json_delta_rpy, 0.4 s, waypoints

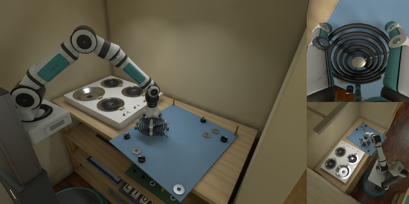R 489 -388 61, 0 0 -100, -41 -91 0, 158, tips 0 -98 141, 96 -31 140, 59 81 140, -58 79 142, -92 -30 142. Base. Camera -267 -853 761, 74 44 -51, 53 -85 2

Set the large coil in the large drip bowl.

{"arm": {"position": {"x": 11.4, "y": 98.0, "z": 42.7}, "rotation": {"roll": 0.4, "pitch": 0.2, "yaw": 1.2}, "thumb": {"thumb_x": 0.0, "thumb_y": 15.6, "thumb_z": 5.9}, "index": {"index_x": -24.5, "index_y": 8.0, "index_z": 8.9}, "middle": {"middle_x": -13.0, "middle_y": -18.0, "middle_z": 8.0}, "ring": {"ring_x": 16.2, "ring_y": -22.6, "ring_z": 8.5}, "little": {"little_x": 23.3, "little_y": 7.7, "little_z": 7.6}}, "base": {"forward": -0.1, "left": 0.0, "turn_left": 0.0}}
